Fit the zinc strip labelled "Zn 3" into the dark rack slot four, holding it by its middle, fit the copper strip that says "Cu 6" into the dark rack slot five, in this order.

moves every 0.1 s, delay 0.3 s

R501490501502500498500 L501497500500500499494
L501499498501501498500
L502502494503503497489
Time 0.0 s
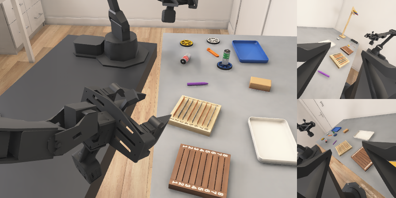C537 R504576349569533565564516425066 L528573476520508402404484479066

L502507487506506496500
L501512481509508495494
L501516475512510495500
L502519471514512494493
L503521467515514493500
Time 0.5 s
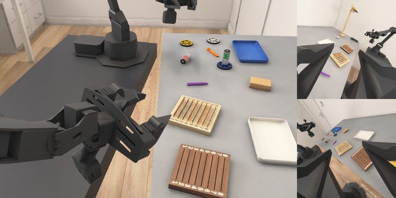C537 R504576349569533565564516425066 L528576473516512402403486482047

L504523465516514492494
L504524464516514492500
L504524464516514492493
L504524464516514493500
L505523464516514492494
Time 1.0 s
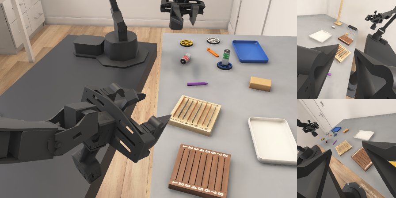C537 R504576349569533565564516425066 L528585460500530405400495498034

L505523464516514492500
L506523464516514492493
L506523464516514493500
L505522464515514493495
L505522464515514492500
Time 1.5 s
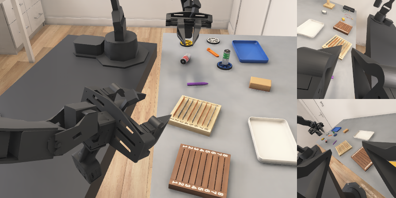C537 R504576349569533565564516425066 L528596447486551415401501517014

L506521464515514492500
L507522464515514492500
L507524463515514492500
L505528463514513493500
L503534465511512494500
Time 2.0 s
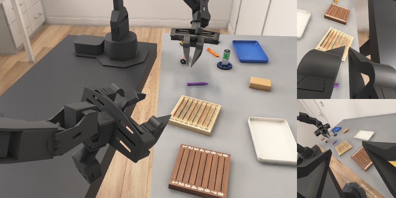C537 R504576349569533565564516425066 L528607434475569432407502536008

L500533471508509495500
L498529481504505497500
L498518489
hold
L501501496499500499500
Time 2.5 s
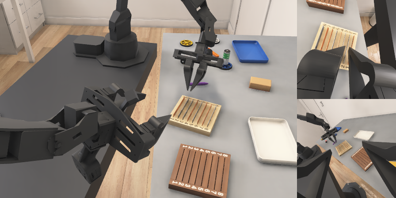C537 R504576349569533565564516425066 L527621423470580449413500550008

hold
L500498497
hold
hold
hold
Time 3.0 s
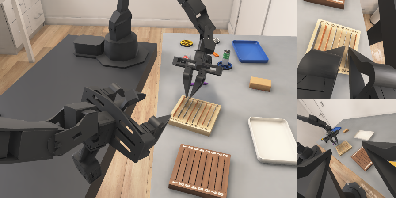C537 R504576349569533565564516425066 L527624422471581449413500550008

L503498493498500498500
L505500488
L505505484497501497500
L505508482
L502511486497501498500
L501512492498500499500
L501510495
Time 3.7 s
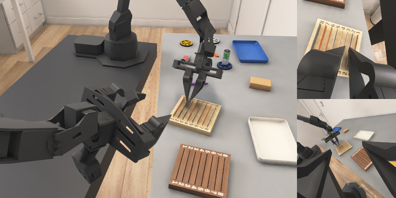C537 R504576349569533565564516425066 L527627419471581449414501550008

L501507497
L500504498499500500500
hold
hold
hold
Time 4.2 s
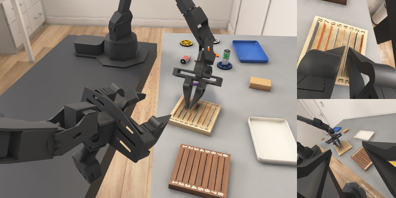C537 R504576349569533565564516425066 L528631418471580448414502550008

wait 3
L500498498
L499498498499500500500
L499498498500500501500
hold
L499497499500500501492
hold
hold
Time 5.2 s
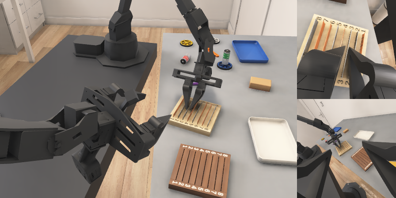C537 R504576349569533565564516425066 L527632418470580448413501550008

hold
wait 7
L504486495498500498500
L506476493498500497500
L507464492
L507454487
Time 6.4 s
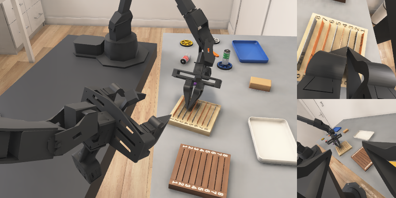C537 R504576349569533565564516425066 L527632418470580448413500550000

L506459471498499496500
L505469453499498496500
L503480437500497496500
L501488427500497497500
L502494425500496497500
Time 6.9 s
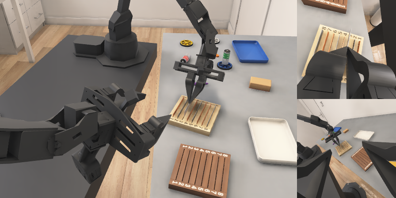C537 R504576349569533565564516425066 L528623413471581449412499548000

L505494424500496497500
L505494424499495496500
L505494425499496497500
L503494429499496497500
L502495437499497497500
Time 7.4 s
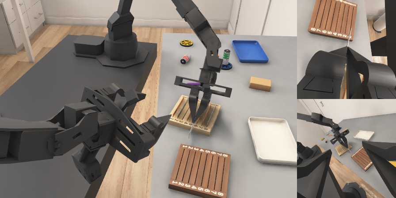C537 R504576349569533565564516425066 L528622386476583450409499542000

L502498452499497497500
L503502467
L504500481
hold
L504491492
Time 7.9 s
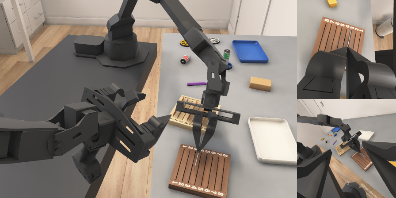C537 R504576349569533565564516425066 L527626365479584451407499537000

hold
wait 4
L501484492495500497500
L500483491493500495500
L498490492494500496500
L496497495497500498500
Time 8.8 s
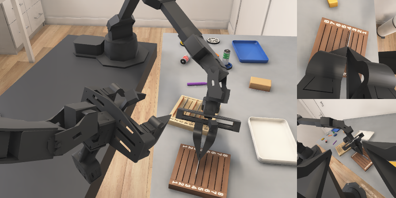C537 R504576349569533565564516425066 L528628364480585451407500537000

L497496496
L498496497499500500500
L499497498
hold
L505493496498499499500
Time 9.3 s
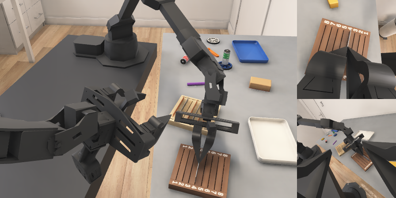C537 R504576349569533565564516425066 L528629363482584448407503537000

L509491494497499499500
L511491494
L510491494
L506490492
L503488490497500498500
